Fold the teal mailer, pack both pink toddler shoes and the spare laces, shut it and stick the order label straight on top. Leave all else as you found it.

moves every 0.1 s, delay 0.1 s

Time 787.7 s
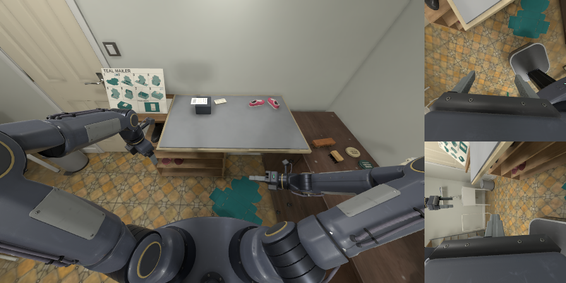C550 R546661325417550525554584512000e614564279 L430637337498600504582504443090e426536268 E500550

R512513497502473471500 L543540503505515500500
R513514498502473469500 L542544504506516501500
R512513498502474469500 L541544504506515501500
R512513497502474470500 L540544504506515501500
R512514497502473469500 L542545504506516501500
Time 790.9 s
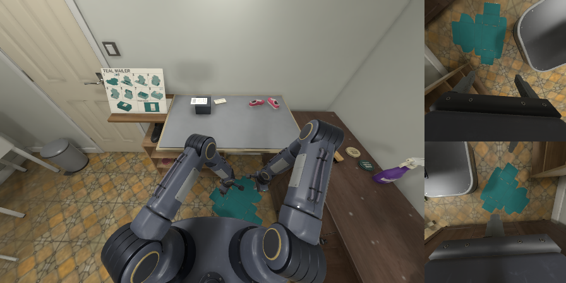C550 R567720336492600502498497600000e585584325 L523732338504600506445507417090e490602325 E500550

R499500499 L500500499
R499502499 L500503499
R499505499e502507499 L499506499e502507499
R499509499e503511498 L499509499e502510499
R499512499e502514499 L499512499e500513500
R499515500e501516500 L500514499e499516500
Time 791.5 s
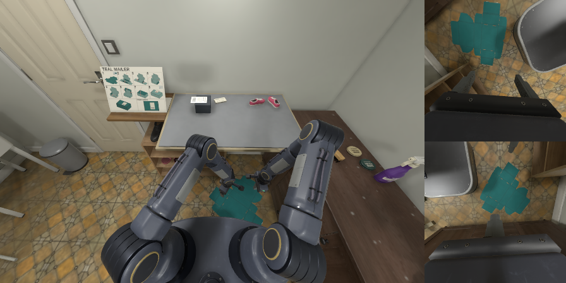C550 R567720336492600502498497600000e585584325 L523732338504600506445507416090e490601325 E500550

R499518499e501520500 L499518499e499520501
R499521499e501522501 L500521499e500523501
R499523499e499524503 L499524499e501525501
R499522499e499523502 L499522500e500523500
R499519499e501520500 L500518500e499520500
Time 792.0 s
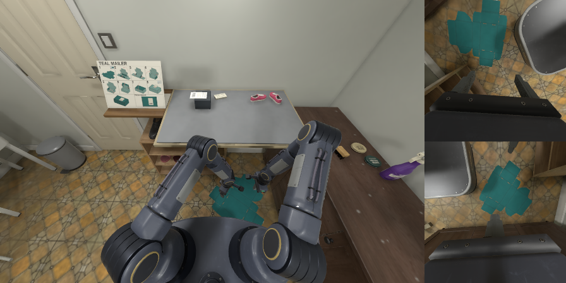C550 R567721336492600502498497600000e585586325 L523734338504600506445507417090e491603325 E500550

R500518499e501520499 L500518499e499520500
R500519499e501521499 L499519499e499521501
R499522500e501523500 L499522500e499524501
R499522499e501523500 L500522500e499523501
R499521499e501522500 L500521499e499523500
